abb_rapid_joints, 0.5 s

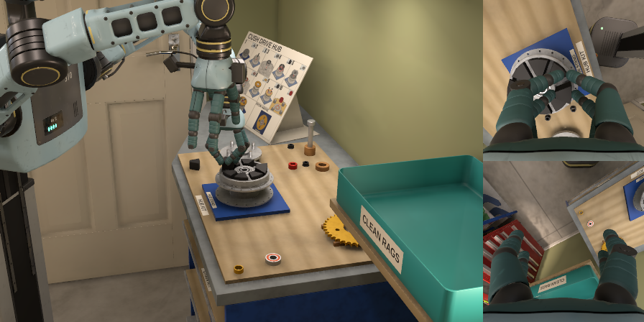R joints 132 17 -126 50 -47 102 114, 560 -192 372, 0 0 -100, 0 100 0, 112, tips 19 -66 131, 19 66 131, -19 66 131, -19 -66 131. L joints -50 131 41 111 -62 58 -130, 454 196 131, 3 -21 -98, -99 -12 0, 2, tips 18 11 128, 19 -7 126, -19 -20 130, -19 20 130. Torso joints 718. Base. Camera 909 -1187 785, -26 87 -41, 96 29 0
T_ROB_R: MoveAbsJ [132.1,17.0,-126.0,49.8,-47.0,101.6,114.2], vmax, fine, tool0;
T_ROB_R: g_MoveTo 111.7;
T_ROB_R: Set_thumb [18.6,-65.9,131.2];
T_ROB_R: Set_index [18.6,65.7,131.2];
T_ROB_R: Set_middle [-18.6,65.7,131.2];
T_ROB_R: Set_ring [-18.6,-65.7,131.2];
T_ROB_L: MoveAbsJ [-49.6,131.0,41.5,111.0,-62.5,57.8,-129.9], vmax, fine, tool0;
T_ROB_L: g_MoveTo 1.9;
T_ROB_L: Set_thumb [18.3,11.1,127.6];
T_ROB_L: Set_index [18.6,-7.0,126.2];
T_ROB_L: Set_middle [-18.6,-19.7,130.3];
T_ROB_L: Set_ring [-18.6,20.3,130.2];
Set_torso [718.0];
Set_base [0.0,0.0,0.0];

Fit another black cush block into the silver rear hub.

T_ROB_L: MoveAbsJ [-50.9,131.7,40.4,111.2,-63.7,55.3,-127.4], vmax, fine, tool0;
T_ROB_L: g_MoveTo 1.8;
T_ROB_L: Set_thumb [18.2,10.9,127.2];
T_ROB_L: Set_index [18.6,-6.9,126.2];
T_ROB_L: Set_middle [-18.6,-5.2,125.1];
T_ROB_L: Set_ring [-18.6,5.9,125.5];
